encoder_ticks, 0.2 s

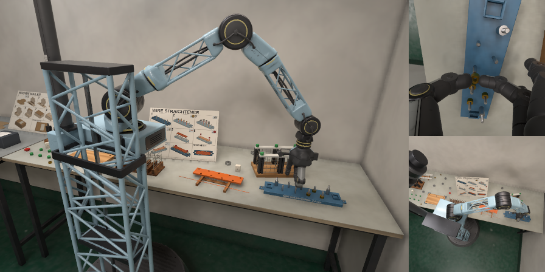R joints 68 53 2 89 -2 38 -78, 350 -683 69, 0 0 -100, 98 21 0, 10, tips 0 -20 159, 30 94 176, 0 13 161, -30 94 176. Torso joints 576. Base. Camera -694 -687 653, 85 38 -36, 41 -91 2
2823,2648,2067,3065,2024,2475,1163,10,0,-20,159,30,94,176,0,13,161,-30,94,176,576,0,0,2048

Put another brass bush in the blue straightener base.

2822,2647,2066,3069,2024,2471,1163,0,0,-16,156,30,98,175,0,8,158,-30,98,175,576,0,0,2048
